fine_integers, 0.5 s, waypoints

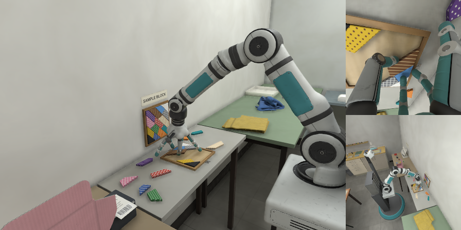R 639 -37 28, 16 -15 -97, 71 -67 22, 44, tips 0 -31 148, 104 -33 136, 17 24 147, -17 24 147, -104 -34 137. Base. Camera 48 778 542, 57 -76 -32, -81 -59 -4
63914,-3688,2811,26959,11539,1342,4395,0,-3071,14756,10361,-3346,13634,1715,2418,14742,-1734,2395,14719,-10352,-3352,13737,0,0,0

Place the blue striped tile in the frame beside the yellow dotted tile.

63630,-2274,6733,28315,11125,2127,4167,0,-2953,14737,11144,-3599,13055,1715,2318,14642,-1634,2295,14619,-10952,-3552,13238,-20,20,1
